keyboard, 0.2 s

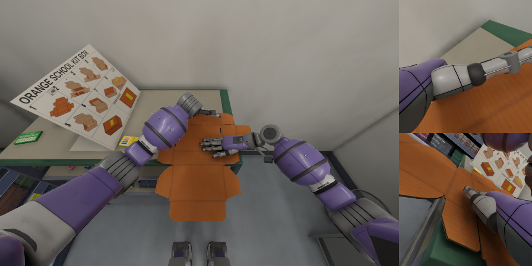R 104 536 294, -26 96 6, -96 -26 13, 33, tips 55 104 74, 27 145 95, 5 158 96, -17 150 92. L -17 485 469, 0 100 7, -1 7 -100, 9, tips 120 -13 55, 19 -36 107, 5 -37 105, -10 -35 101. Base. Head 0 52. Camera 1384, 0 79 62, 100 0 0

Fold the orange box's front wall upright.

R> x15 index 0 1 -3 middle 0 -2 2 ring -1 0 -1 L> r10 s10 ring -1 0 1
